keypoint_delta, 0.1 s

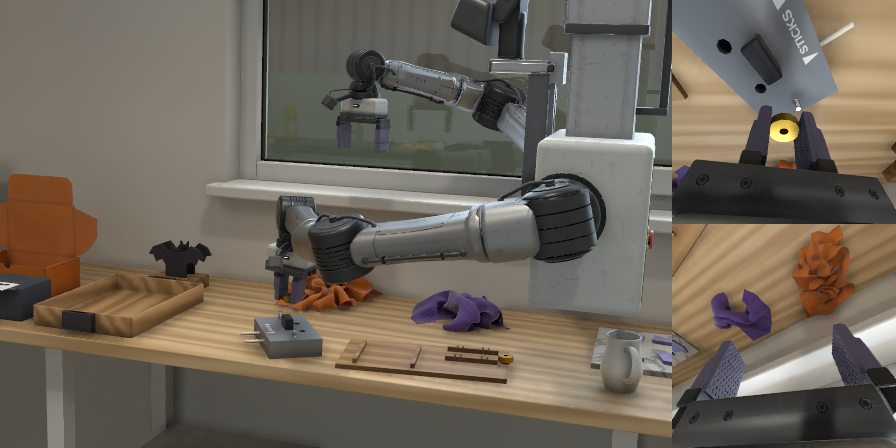R 64 189 2108, -1 100 0, -77 -1 64, 94. L -83 485 1907, -6 100 8, -88 -9 46, 27. Base. Camera 577, 1 17 98, 100 -3 0

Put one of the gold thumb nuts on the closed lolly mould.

R500500500 L476502519536505469491497499 B500500500
